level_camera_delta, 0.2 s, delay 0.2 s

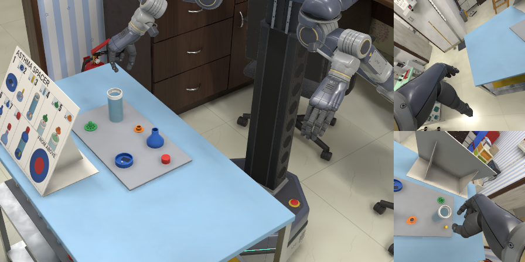R -210 1055 1652, 0 100 0, -95 0 -31, 15, tips 15 26 124, 16 68 126, 6 44 75, -10 40 66, -21 39 60. L 364 976 1276, 0 100 0, 61 0 79, 96, tips 15 12 123, 21 -106 124, 4 -106 125, -13 -107 122, -28 -104 102. Base. Camera 1251, 2 62 78, 100 -4 0

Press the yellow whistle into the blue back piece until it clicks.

R478592529500515501501t500500500i500500500m500500500r500501500l500499499 L500500500500500500500 B500500500
